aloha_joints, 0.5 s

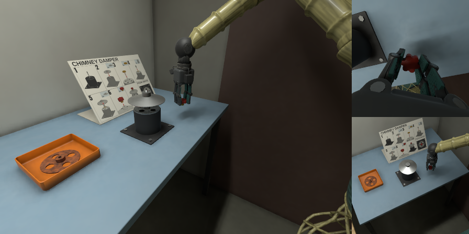R joints 151 42 7 110 125 52 75, 665 -442 99, 0 0 -100, -78 -63 0, 37. Torso joints 559. Camera 570 289 375, 15 -88 -45, -98 -18 3
[2.631, 0.741, 0.121, 1.919, 2.190, 0.913, 1.303, 0.33, 0.559]

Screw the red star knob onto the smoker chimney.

[2.654, 0.782, 0.224, 1.888, 2.175, 1.051, 0.958, 0.25, 0.559]
